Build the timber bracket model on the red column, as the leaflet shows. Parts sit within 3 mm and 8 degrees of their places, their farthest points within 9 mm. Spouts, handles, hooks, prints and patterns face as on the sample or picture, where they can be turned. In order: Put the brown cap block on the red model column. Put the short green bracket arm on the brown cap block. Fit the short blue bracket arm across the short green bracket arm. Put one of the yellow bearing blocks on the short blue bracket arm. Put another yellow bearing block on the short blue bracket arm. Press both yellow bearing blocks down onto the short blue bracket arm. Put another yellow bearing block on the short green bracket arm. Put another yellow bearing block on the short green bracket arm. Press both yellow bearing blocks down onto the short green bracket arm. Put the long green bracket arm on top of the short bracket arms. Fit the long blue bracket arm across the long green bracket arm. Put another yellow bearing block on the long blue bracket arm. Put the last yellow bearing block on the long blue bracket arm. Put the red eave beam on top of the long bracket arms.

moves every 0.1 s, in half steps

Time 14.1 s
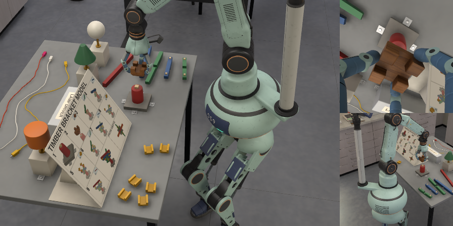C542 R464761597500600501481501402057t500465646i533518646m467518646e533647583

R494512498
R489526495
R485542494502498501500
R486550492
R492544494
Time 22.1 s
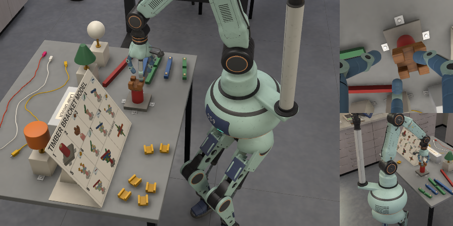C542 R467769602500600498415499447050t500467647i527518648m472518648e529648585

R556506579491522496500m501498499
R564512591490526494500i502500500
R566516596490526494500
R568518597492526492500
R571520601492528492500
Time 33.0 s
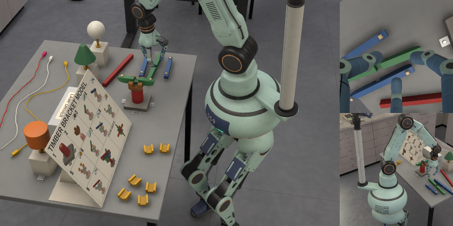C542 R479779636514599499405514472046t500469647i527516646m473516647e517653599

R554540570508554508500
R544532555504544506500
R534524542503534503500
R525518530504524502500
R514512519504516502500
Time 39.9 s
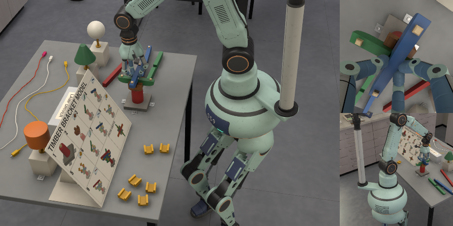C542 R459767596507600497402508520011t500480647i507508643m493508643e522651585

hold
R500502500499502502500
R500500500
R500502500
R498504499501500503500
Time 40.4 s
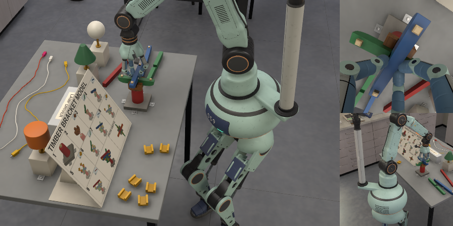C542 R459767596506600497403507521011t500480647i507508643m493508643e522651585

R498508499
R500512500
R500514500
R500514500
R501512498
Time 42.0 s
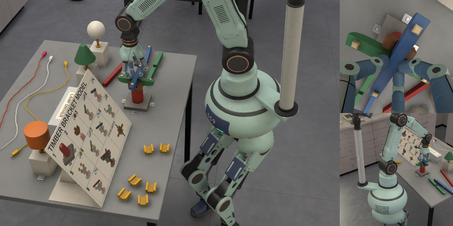C542 R459769596505600497402506521011t500480647i507508643m493508643e521651585

Rt500499500i501500500m499500500
Rt500497500i503501500m497501500
Rt500495500i504502500m496502500
Rt500493500i512505502m488505502
Rt500493500i514505503m485505503
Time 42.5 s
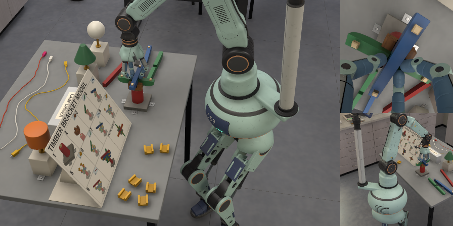C542 R459769596505600497402506521022t500474647i511510643m489511644e521651585

Ri511503503m488503503
Rt500500499i506501502
Rt500503500
Rt500503500
Ri501500500
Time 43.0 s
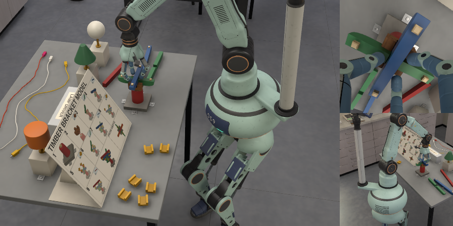C542 R459769596505600497402506521037t500473647i522513646m477514647e521651585

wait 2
R500498500
R500496500
R500494500
R500490500
R500484500
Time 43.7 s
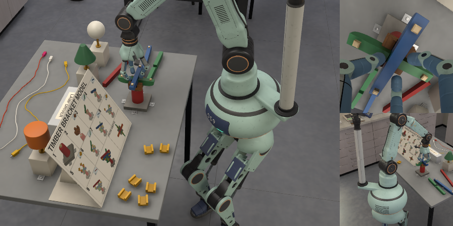C542 R459768596505600497402506521037t500473647i523513646m477514647e522651584

R500480500t500504500i498499500m503498500
R503482499t500505500i496498500m504497500
R503484499501500503500t500505500m504497500
R503490499t500505500i496498500m504497500
R505498498502498505500t500505500i496498500m504498500
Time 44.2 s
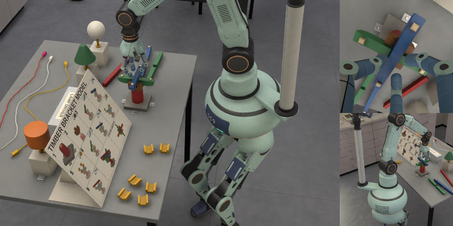C542 R459763596504600498402504521027t500479647i519511646m481511647e526649584

R505502498502498505500t500505500i496498500m504498500
R504504500502500505500t500505500i496498500m505498500
R503504499503500503500t500505500i496497500m504497500
R503504499t500505500i496497500m505497500
Rt500505500i496497500m505497500
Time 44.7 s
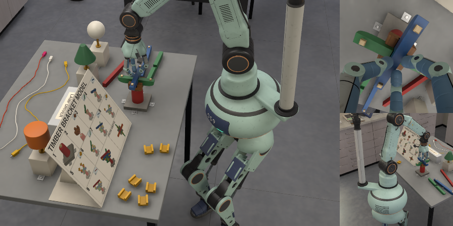C542 R460764596500600500402500520013t500487647i514508647m487507647e528648583

Rt500505500i496498500m505497500
Rt500505500i496498500m505497500
Rt500505500i496498500m505497500
Rt500505500i496497500m505497500
R500504500i496497500
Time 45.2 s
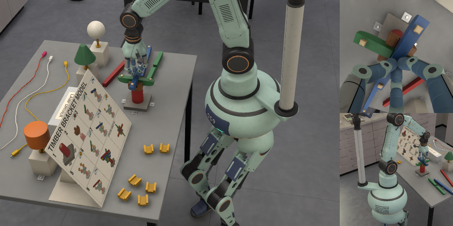C542 R460764596500600500402500520001t500493648i509505647m493504648e528648583

R500508500i495497500
R500512500t500505498i496498498m506496497
R500512500499498502500t500505497i496497497m506496496
R498516499i496498497
R500514500t500507496i493496496m509495495
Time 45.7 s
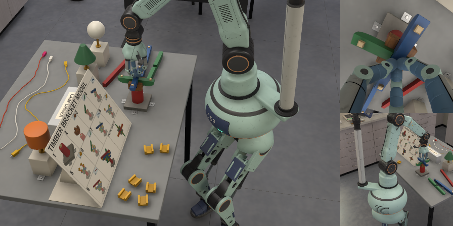C542 R460766596499600500402499519000t500493648i507504647m494504648e527649583

R500518500t500518490i480489486m522487485
R500518500t500526482i470483474m531481472
R501516498t500528480i469482471m533480469
R501512498t500527481i469482472
R501514498
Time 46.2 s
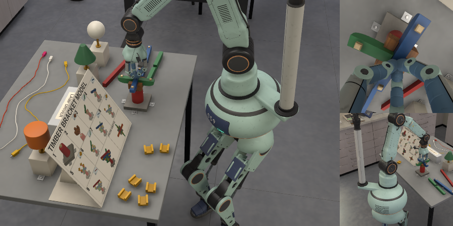C542 R460769596499600500402499519000t500495647i506504646m495504647e525649584

Rm532480470
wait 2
R501504498
R502494496
R505476493500498500500
R510462487500494500500t500526482i470483474m531481471
R522468472500488500500t500513489i482489484m520487482
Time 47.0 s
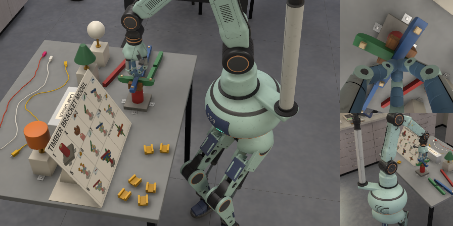C542 R461764594500600500402500517000t500495647i506504646m495504647e529648583

R535484456500482500500t500489498i505503497m494502496
R549506440500476500500t500473500i523513500m478511499
R556522428499472497500t500476501i525515502m476514501
R556534421499470497500t500479502m478513503
R551540417500468500500i510506501
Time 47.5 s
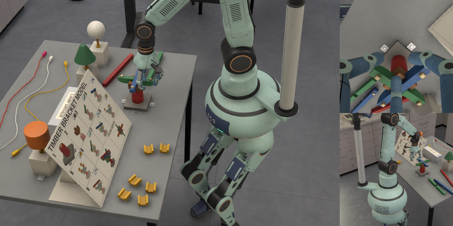C542 R474767578500600500400500495046t500469647i528516646m474515646e539646580

R541544411500466500500t500495500
R530544406498466499500
R515544405498468499500
R505544403498468499500
R495544401498468499500
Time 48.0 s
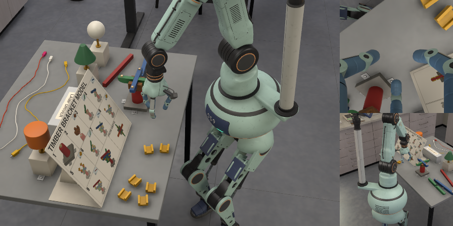C542 R481778553500600501407500464055t500464647i531518647m469518647e532648575

R488542404498468499500
R482538413498472499500
R480532423497476501500
R484524439497482501500
R489520454498486499500
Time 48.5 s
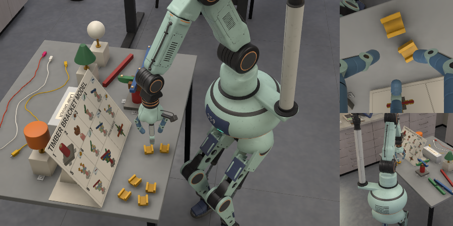C542 R478788531500600501418500443056t500464647i531518647m469518647e520656562

R491514468498490499500
R493508480497492501500
R497504490
hold
hold
hold
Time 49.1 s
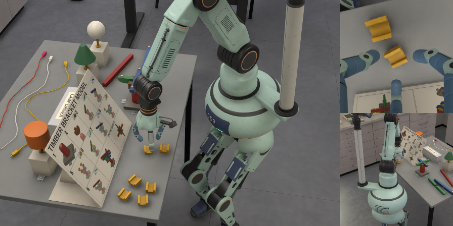C542 R476790526500600500422500438056t500464647i531518647m469518647e518658559

R497508501
R495516502
R492530503
R490540503
R493538501
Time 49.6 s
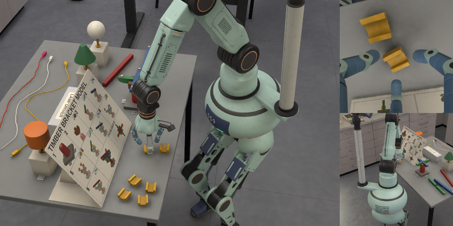C542 R475796527500600500422500438056t500464647i531518647m469518647e514661557

R497532501
R500522500
R500516500
R500508500
hold
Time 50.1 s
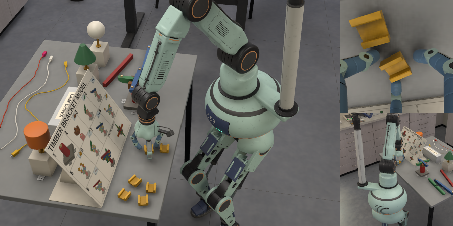C542 R474802527500600500422500438056t500464647i531518647m469518647e510664554

hold
hold
Rt500512500i490494500m511494500
hold
Rt500511500i490494500m510494500
Rt500503499i496498498m505497498
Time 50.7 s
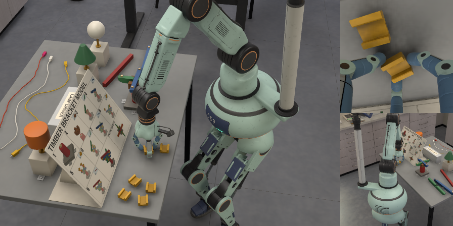C542 R475802527500600500422500438036t500474647i522513647m477514648e510664554

Rt500505497i494497497m507494496
hold
Rt500504499i497498499m505496498
Rt500504499i498499499
Rm504496498
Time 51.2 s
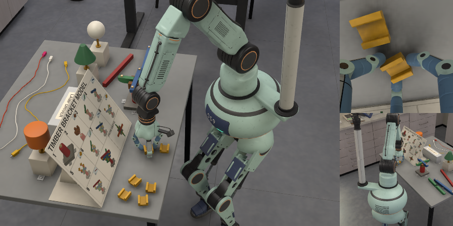C542 R475802527500600500422500438036t500474646i522512646m477514646e510664554

hold
hold
R500490500
R500474500
R501450503
R500428511500502500500
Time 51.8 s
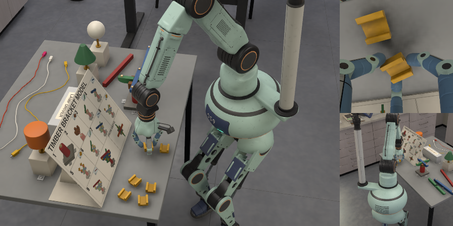C542 R475796527500600500422500438036t500474646i522512645m477514646e514661557

R496412535501506498500
R493408560501508498500t500505498i497498499m505494498
R490418582503510499500t500506498i496498499m506494497
R487436599503512499500i495497499m507493497
R486448609503514499500
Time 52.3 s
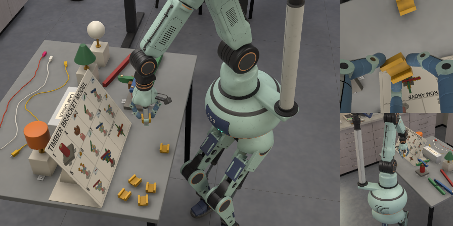C542 R472774544500600500417500444035t500474646i521512646m477513646e528650572

R486458613503514499500
R485462615502514501500
R485464615502516501500
R484464619503516499500
R484464619504514500500
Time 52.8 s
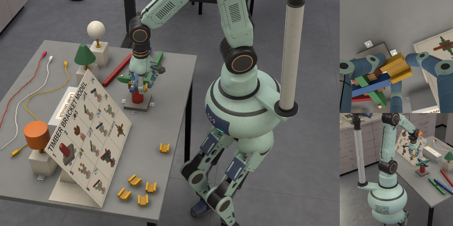C542 R468763575501600499410500456035t500474646i521512646m477513646e536646580

R484466619504514500500
R484472617503516499500
R487484611503514499500
R487498599504512500500
R490518572504510500500
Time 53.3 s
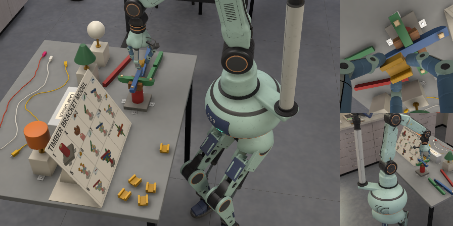C542 R464757604501600500405501468035t500474646i521512646m477513646e534647584

R492534546
R497534523
R499524508t500505498i500499499m504495498
R500512500
hold
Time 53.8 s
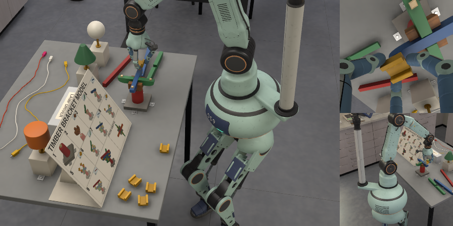C542 R463764610501600502405502470036t500474646i522512646m477513646e528648586

hold
hold
R498506499
R498510499
R497512501500498500500
R497508501
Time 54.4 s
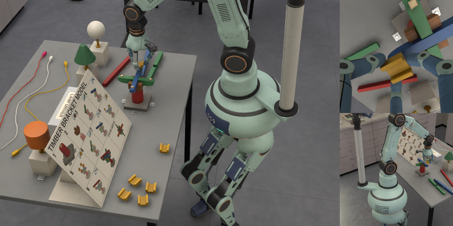C542 R463765610501600502405502469036t500474646i522512645m477513646e527649586

R498504499
hold
hold
hold
R502504501
R502506501
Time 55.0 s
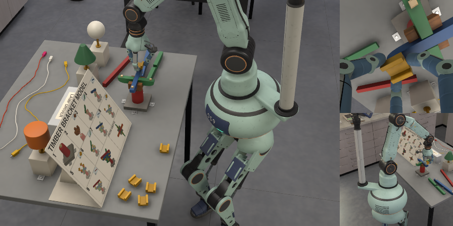C542 R463766610501600502405502469036t500474646i522512645m477513646e526649586

R500506500
R500504500
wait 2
Rt500504498i499500500m503496498
Rt500501499i499500500m501499499
Rt500499500i501500500m499500500
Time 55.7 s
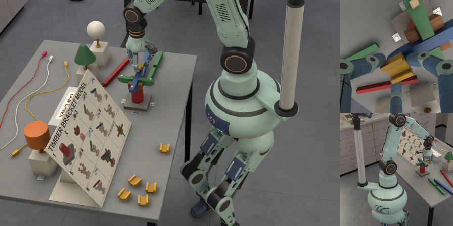C542 R463767610501600502405502469037t500473646i522512646m476514646e526649587

Rt500497500i503501500m497501500
Rt500495500i505502500m496502500
Rt500493500i506504500m495503500
Rt500495501i505503501
hold
hold
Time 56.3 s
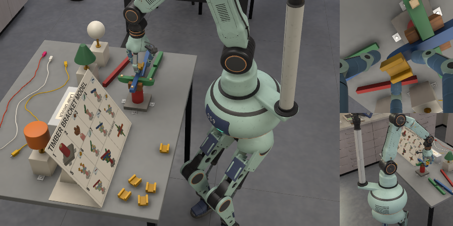C542 R463767610501600502405502469052t500466647i529516646m470517646e526649587

Ri501501500
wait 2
R500488500
R500472500
R502456494500498500500
R507450483500494500500t500498499i502501500m499501500
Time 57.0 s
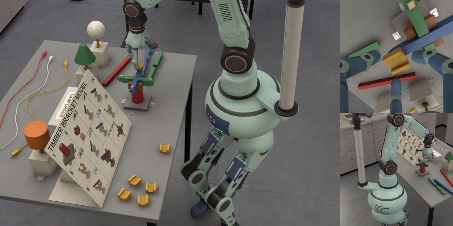C542 R463760609501600502405501468052t500466647i529517646m470517646e529648586

R514466456500482500500
R523490427498470499500t500499500
R531518403498462499500
R538538388498456499500
R539550384498454499500
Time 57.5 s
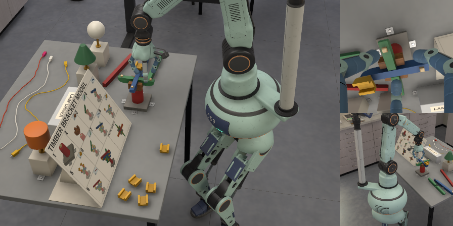C542 R471763586501600502420502440055t500464647i531518646m469518646e539646581

R538554386498454499500
R539556384496454498500
R538556386496454500500
R538556386497454501500
R539554384498454499500
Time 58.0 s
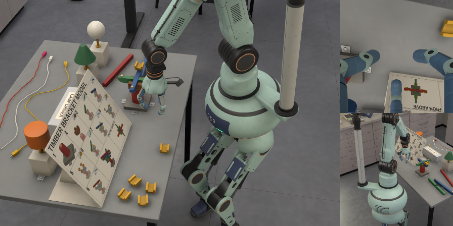C542 R482778555500600502453502412055t500464647i531518646m469518646e534647577

R538554388496454498500
R535552393496458498500
R528542410496464500500
R524534426496470500500
R518524451498482499500
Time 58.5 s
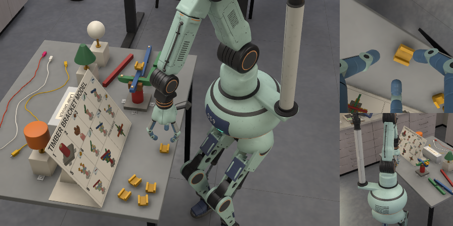C542 R490789531500600501485501401055t500464647i531518646m469518646e526653564

R510516471498490499500
R503508486498494499500
hold
hold
hold
